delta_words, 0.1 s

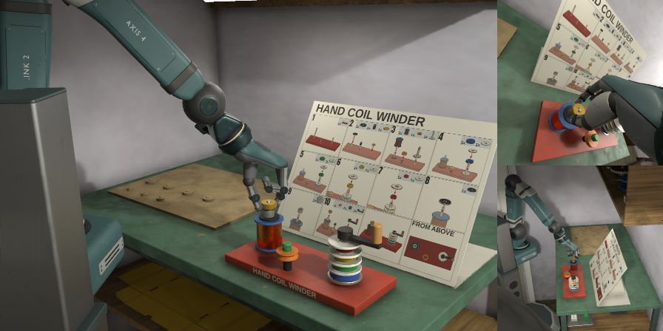R 21 379 1008, -1 100 2, 96 0 26, 10, tips 13 31 125, 19 69 125, 7 45 70. Base. Camera 495, -1 29 96, 100 4 0

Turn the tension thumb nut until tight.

R right 0 tipaway 0 close 10t507516494i498486496m500500499 B500500500
